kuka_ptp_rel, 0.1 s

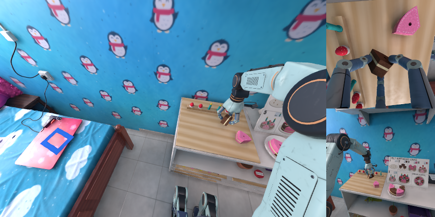R joints 4 24 89 -9 59 -144, 501 -68 84, -6 -14 -99, -82 56 -3, 44, tips 0 -31 146, 26 15 147, -25 15 147. Torso joints 149. Base. Camera 58 227 615, 63 14 -77, 21 -98 0

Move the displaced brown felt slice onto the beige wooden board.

PTP_REL {A1 -0.73, A2 1.31, A3 -1.48, A4 0.58, A5 0.55, A6 -0.74}
GRIP(28.7)
